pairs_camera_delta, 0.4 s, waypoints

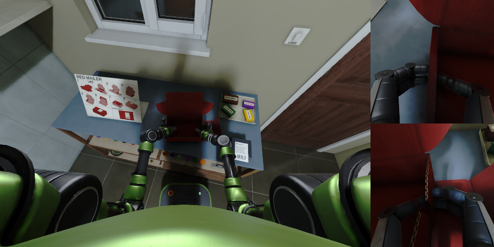R 118 14 931, -15 -45 88, 99 -7 13, 0, tips 0 -8 128, 12 7 131, -12 7 131. L -119 22 918, 2 -22 98, 100 -1 -2, 6, tips 0 10 124, 12 -13 128, -12 -13 128. Base. Camera 833, 0 -50 -86

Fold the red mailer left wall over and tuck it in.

R: position x=-2 y=+3 z=+4 rotation rx=+2.1 ry=-0.4 rz=-0.2 thumb thumb_x=+0 thumb_y=+13 thumb_z=-9 index index_x=+0 index_y=-12 index_z=-7 middle middle_x=+0 middle_y=-11 middle_z=-7 | L: position x=-1 y=+8 z=+14 rotation rx=+2.0 ry=+0.3 rz=-0.1 grip=-6 thumb thumb_x=+0 thumb_y=-8 thumb_z=-3 index index_x=+0 index_y=+9 index_z=-3 middle middle_x=+0 middle_y=+9 middle_z=-3 | base forward=+0 left=+0 turn_left=+0.0
